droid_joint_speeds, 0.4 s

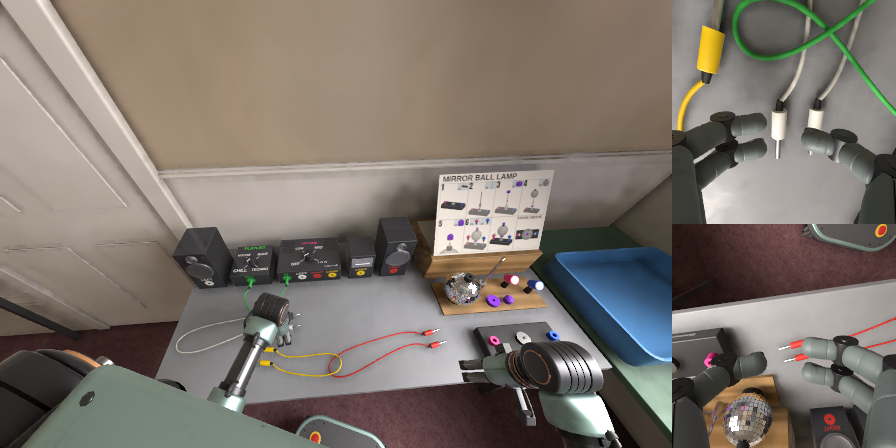R joints -15 24 132 25 -103 -88, 355 -281 176, 17 4 -98, -25 97 0, 26, tips 0 -22 129, 12 21 130, -12 21 130. L joints -15 2 107 -4 -81 -151, 376 269 35, 18 10 -98, 86 46 21, 26, tips 0 22 130, 12 -21 131, -12 -21 131. Torso joints 810. Base. Camera 131 21 815, 69 19 -70, 26 -96 0

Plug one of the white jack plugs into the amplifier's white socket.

[0.00, 0.00, 0.00, 0.00, 0.00, 0.00, 0.79, 0.000, 0.000, 0.000, 0.000, 0.000, 0.000, 0.000, 0.000, 0.000, 0.02, 0.00, -0.09, -0.01, 0.07, 0.02, 0.79, 0.000, 0.000, 0.000, 0.000, 0.000, 0.000, 0.000, 0.000, 0.000, 0.000, 0.000, 0.000, 0.000]
